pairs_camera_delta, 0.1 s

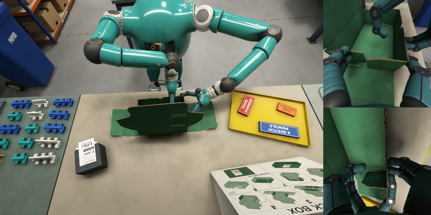R 57 -31 824, 7 70 71, 4 -71 70, 44, tips 0 -31 129, 12 29 130, -12 29 131. L 111 -3 805, -81 43 41, -17 -83 53, 119, tips 0 67 145, 12 -69 145, -12 -68 146. Base. Camera 785, -9 -45 -89

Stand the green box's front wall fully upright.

R: position x=+0 y=-3 z=+0 rotation rx=+0.2 ry=+0.0 rz=+0.1 grip=-1 thumb thumb_x=+0 thumb_y=+0 thumb_z=+1 index index_x=+0 index_y=+1 index_z=+0 middle middle_x=+0 middle_y=-2 middle_z=-1 | L: position x=+3 y=+9 z=+11 rotation rx=+4.4 ry=-0.4 rz=-0.9 grip=-16 thumb thumb_x=+0 thumb_y=-3 thumb_z=+2 index index_x=+0 index_y=+5 index_z=+1 middle middle_x=+0 middle_y=+5 middle_z=+2 | base forward=+0 left=+0 turn_left=+0.0
